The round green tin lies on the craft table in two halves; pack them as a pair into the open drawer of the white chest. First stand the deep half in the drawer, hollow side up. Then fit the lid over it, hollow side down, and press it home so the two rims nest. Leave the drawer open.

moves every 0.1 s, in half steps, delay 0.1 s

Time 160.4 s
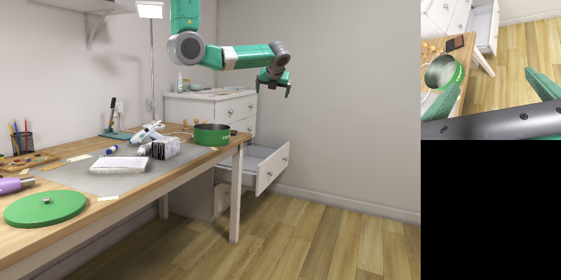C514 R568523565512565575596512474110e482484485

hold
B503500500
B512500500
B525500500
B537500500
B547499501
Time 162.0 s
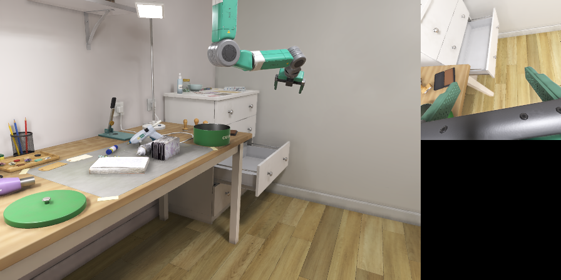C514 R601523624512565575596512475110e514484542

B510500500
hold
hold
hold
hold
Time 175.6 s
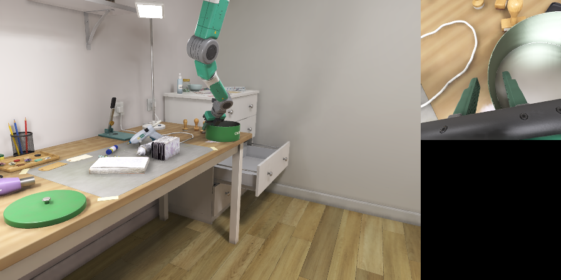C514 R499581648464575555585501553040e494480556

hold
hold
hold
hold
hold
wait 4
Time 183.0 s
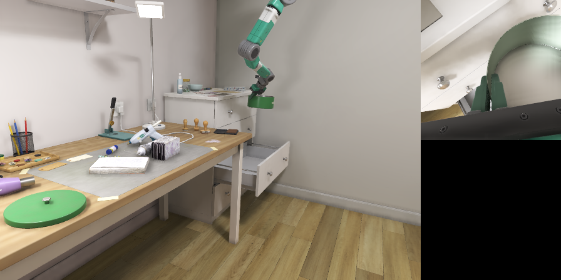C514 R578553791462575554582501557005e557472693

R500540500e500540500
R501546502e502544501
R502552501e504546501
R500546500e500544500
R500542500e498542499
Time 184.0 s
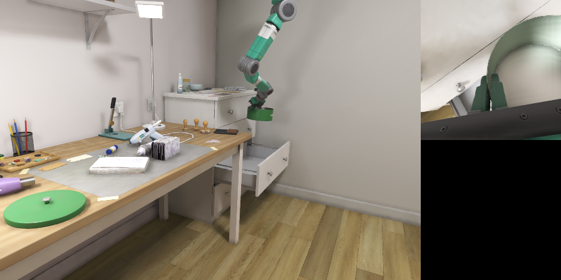C514 R578576791462575554582501557005e558494693

R500542500e500544500
R500542500e499544498
R501542502e500544500
R500542500e500544500
R500540500e498542499
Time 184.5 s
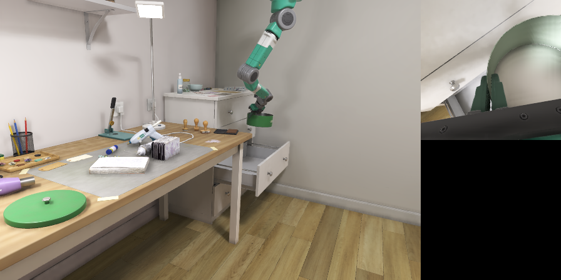C514 R578588791462575554582501557005e558505693

R502542499e499542498
R500542500e500542500
R502538501e500542500
R500536500e498540499
R500538500e498542499
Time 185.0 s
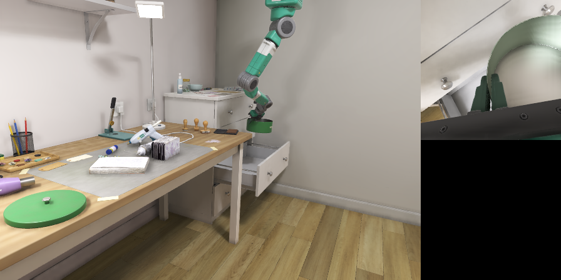C514 R578599791462575554582501557005e558516693

R500540500e498542499
R501542502e500544500
R501542502e500542500
R500540500e500542500
R500540500e498542499
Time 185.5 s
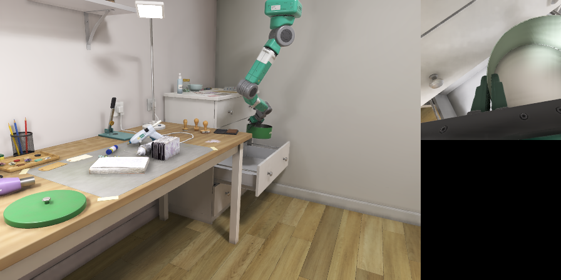C514 R578610791462575554582501557005e558528693

R502540499e498544499
R502542499e500544500
R500542500e500542500
R501540502e500542500
R501538502e499542498
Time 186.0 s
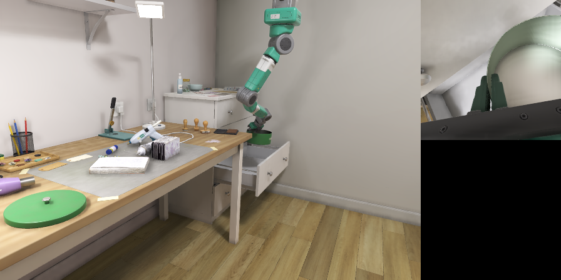C514 R578622791462575554582501557005e558541693

R502538499e498542499
R500534500e495540497
R500526500e495538497
R501518502e498526499
R502510499e500514500
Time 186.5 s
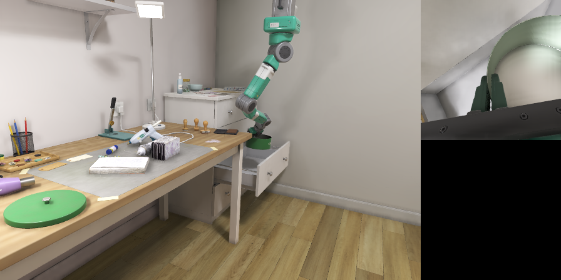C514 R578631791462575554582501557005e557551693

hold
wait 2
R501500502
hold
R498508501
R493528498505502494500
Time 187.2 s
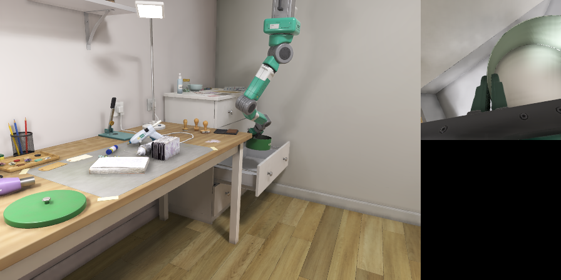C514 R578631791462575554582501557005e557551693

R488552495506504492500
R480576489505506490500
R478590483504508493500
R475594478501508496500
R476592474499506498500
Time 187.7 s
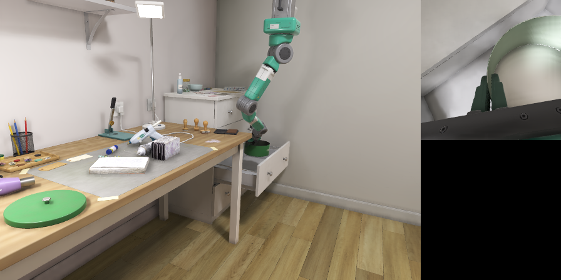C514 R574646789467575558584495554005e559552693

R474592474501506498500
R474590476501508498500
R475584478
R478576482499504498500
R487564485501504498500
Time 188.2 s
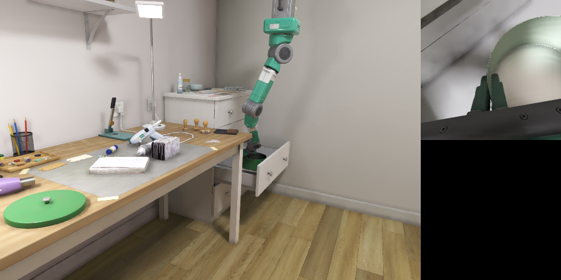C514 R566672783471575560587495549005e573559699

R493548490
R496534495
R499524498499500498500
R499516498
R500510500
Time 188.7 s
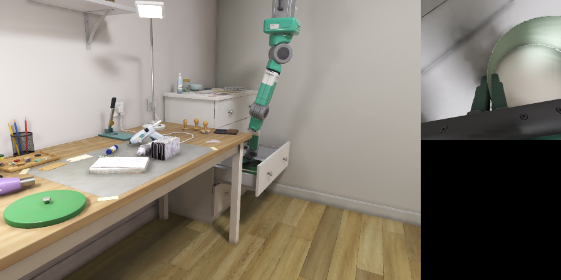C514 R565682781472575560588495547005e581562705

hold
R503506497
R501500498501500498500
hold
hold
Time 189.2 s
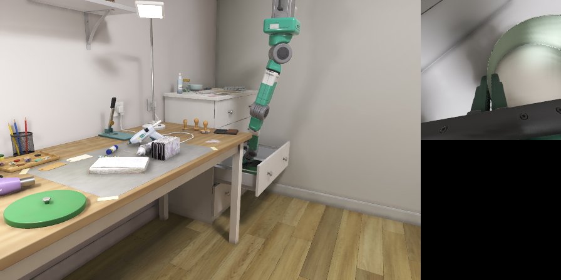C514 R565683781473575560588494547005e581562706

hold
hold
R502498499
R502496499
R502496499500500500537
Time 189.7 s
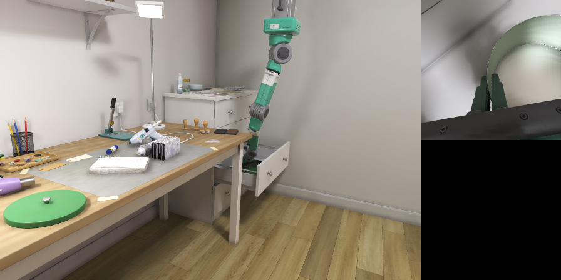C514 R565683781473575560588494547005e581562706

hold
hold
hold
R500498500500500500500
R501486502
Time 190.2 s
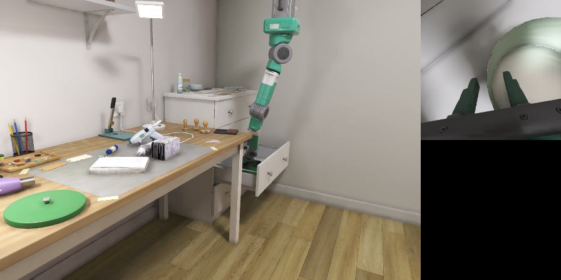C514 R565682781473575560588494547042e580562705

R499468502
R498442501501498502500
R501420498501494502500
R512408490500488500500
R517402487500482500500
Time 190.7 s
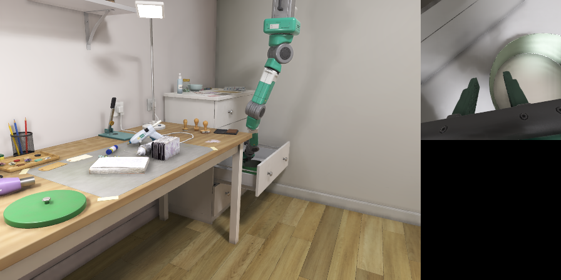C514 R565671781471575559587495549042e571558695

R519400486501478502500
R517406489501478502500
R512428492501482502500
R507452496501488502500
R502476499
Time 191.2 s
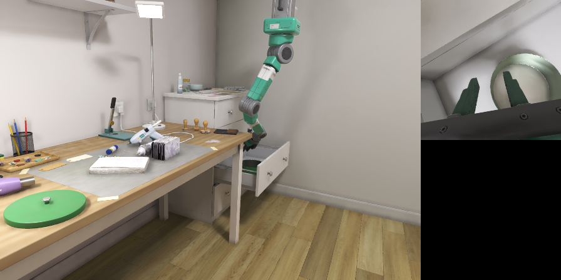C514 R569648777461575553578496562042e561552683

hold
hold
R501500502
hold
hold
R494488495500496500500
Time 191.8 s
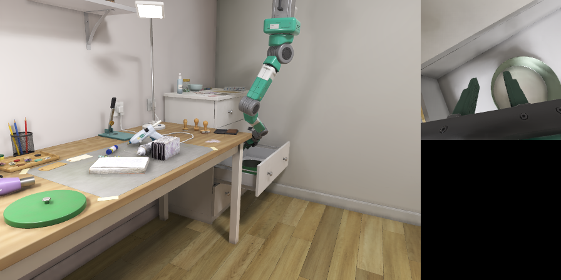C514 R570645777459575553577496564042e561552682

R488474489500492500500
R477452478501484502500
R466432470499478502500
R460416464499474502500
R457410461499470504500
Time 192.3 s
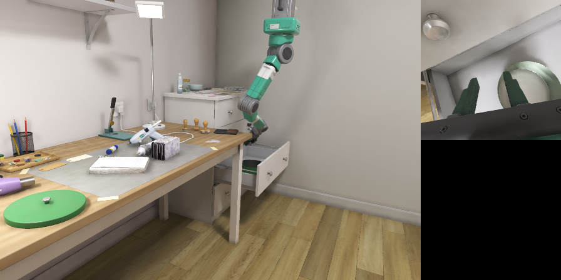C514 R565635773454575548570497572042e559549677

R457408461501470504500
R460408462501470504500
R455408461499470504500
R457406459499470504500
R457408459499470504500
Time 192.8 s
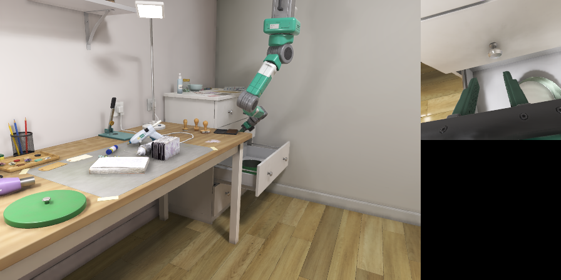C514 R553609762440573533547499588042e556543665

R457408459499470504500
R457406461499470504500
R459406460499470504500
R458408458501470502500
R458408458499470502500
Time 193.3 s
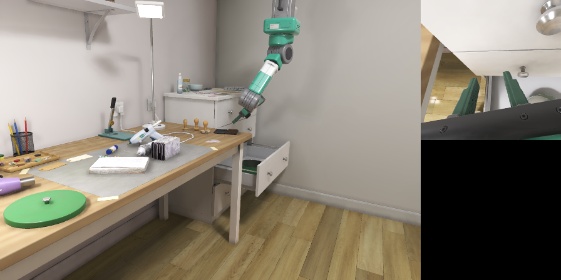C514 R544588753433572518525500597042e558541660

R461412459499470504500
R465420467499474504500
R474440474499480504500
R482460482499486502500
R491482492
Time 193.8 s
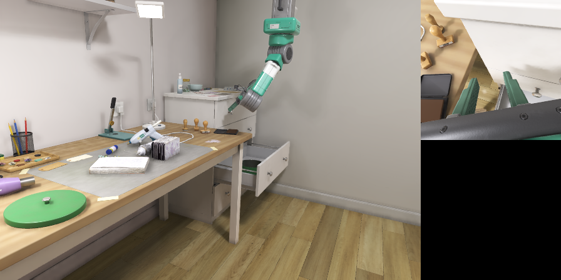C514 R535567743429571502503500600042e560542659

R497494497
hold
hold
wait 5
B499500501
B496501503
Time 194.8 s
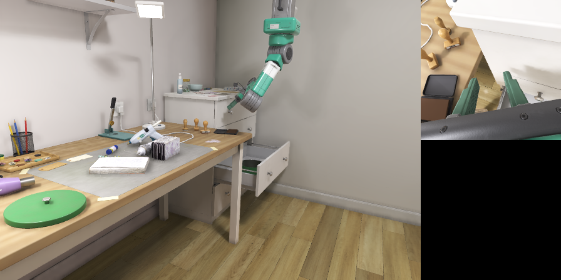C514 R534565742429570500500500600042e560542659

B492501505
R499500498 B487500508
B483501512
B478502515
B474502517
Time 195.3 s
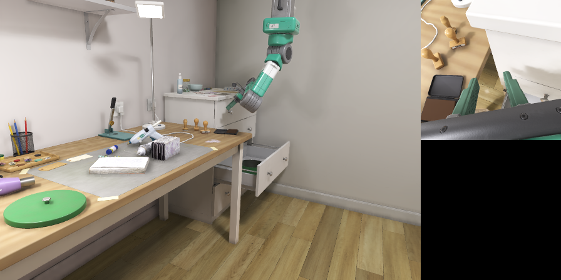C514 R531565736429570498497500600042e559542654

B470503520
B466504523
B462505525
B457506528
B453507530
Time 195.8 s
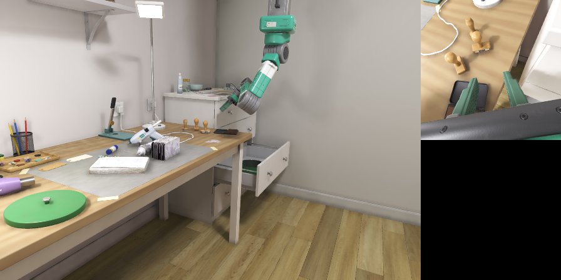C514 R519565716429570492490500599042e554542636

B450509532
B447512535
B443514537
B440515538
B438518540
